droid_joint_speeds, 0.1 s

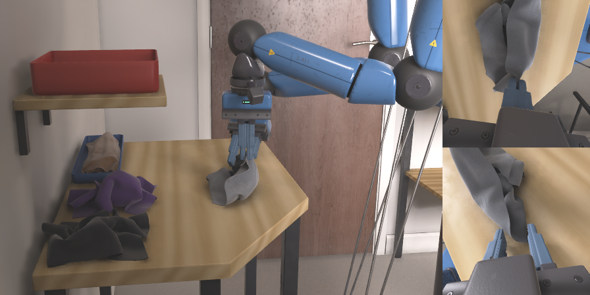R joints 16 -14 98 45 -77 -85, 404 -146 21, 33 62 -71, 88 -47 0, 35. L joints -26 6 103 0 -109 -74, 425 45 96, 0 0 -100, -98 18 0, 2. Torso joints 766. Base. Camera 614 1100 402, -13 -96 -27, -99 13 0

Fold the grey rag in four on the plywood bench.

[0.00, 0.00, -0.01, 0.00, 0.01, -0.01, 0.66, 0.00, 0.00, 0.00, 0.00, 0.00, 0.00, 1.00, 0.000, 0.000, 0.000, 0.00]
